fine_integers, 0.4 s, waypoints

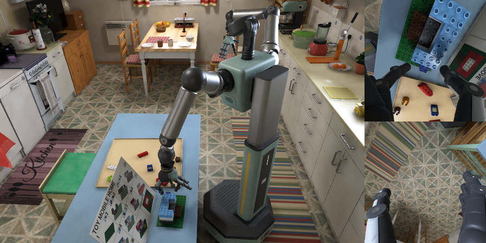R 528 -390 396, 0 0 -100, 0 100 0, 126, tips 0 -75 145, 23 74 147, 0 74 147, -23 74 147. L -36 665 108, 0 1 -100, 44 90 1, 54, tips 0 37 145, 23 -102 129, 0 -35 147, -23 -98 133. Base. Camera -769 1164 1112, 64 -52 -56, -65 -76 -3
52750,-38965,39598,31,-31395,8,12610,0,-7532,14509,2303,7364,14674,0,7364,14674,-2303,7364,14673,-3568,66489,10839,-7133,-30589,-114,5353,0,3654,14505,2303,-10216,12929,0,-3469,14681,-2303,-9834,13290,0,0,0

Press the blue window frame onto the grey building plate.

52795,-39046,39519,26,-31391,-10,12610,0,-7528,14510,2303,7360,14675,0,7360,14675,-2303,7360,14675,4755,64534,13147,-7359,-30564,-4,3620,0,3035,14513,2303,-10227,12917,0,-2912,14689,-2303,-10201,12917,-5,13,4
